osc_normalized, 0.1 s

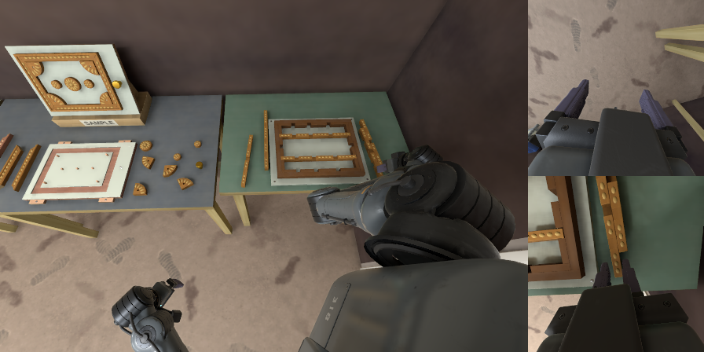R -5 -663 872, 22 -26 -94, -77 -64 0, 24. L 431 168 827, 0 0 -100, 0 -100 0, 94. Base. Head -58 64. Camera 193 -52 1637, 24 -37 -90, -84 -54 0

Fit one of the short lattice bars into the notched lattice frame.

[0.000, 0.000, -0.032, 0.000, 0.000, 0.000, 0.48, 0.000, 0.000, 0.000, 0.000, 0.000, 0.000, -1.00, 0.000, 0.000, 0.000, 0.000, 0.000]
